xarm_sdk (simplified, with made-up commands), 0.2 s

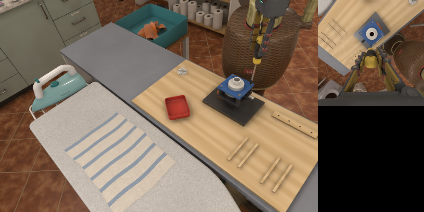R 506 23 286, -1 0 -100, -86 -50 0, 31. Camera 1192 33 747, -56 -35 -75, -41 90 -12
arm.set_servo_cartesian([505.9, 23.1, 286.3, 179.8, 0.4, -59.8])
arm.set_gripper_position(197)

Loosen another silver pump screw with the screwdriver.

arm.set_servo_cartesian([506.1, 24.1, 284.8, 179.7, 0.4, -27.8])
arm.set_gripper_position(139)
